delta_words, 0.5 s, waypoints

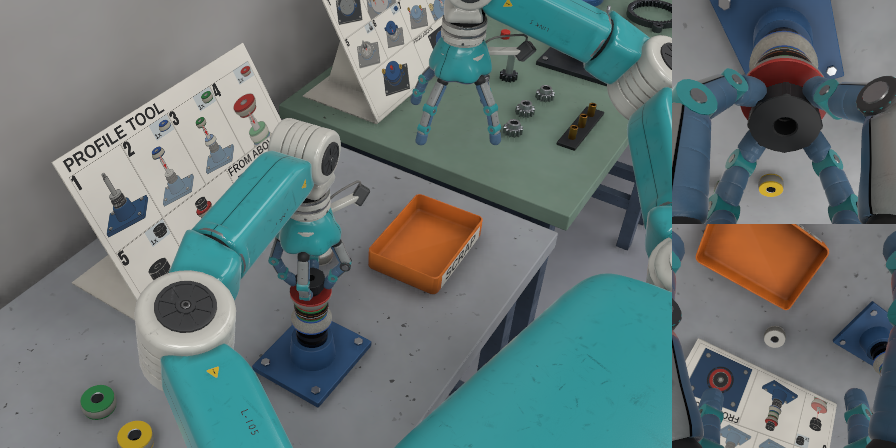R 169 654 994, 0 100 0, -71 0 -70, 126, tips 0 -73 123, 72 0 123, 0 72 123, -72 0 123. L -37 785 793, 1 100 -1, 99 -1 -14, 33, tips 0 24 123, 23 0 123, 0 -23 123, -24 0 123. Base. Camera 950, 0 65 76, 100 0 0

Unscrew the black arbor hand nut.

R right 0 tipaway 0 L up 2 ccw 68 close 16t500478488i468500480m500532480r531500481 B500500500
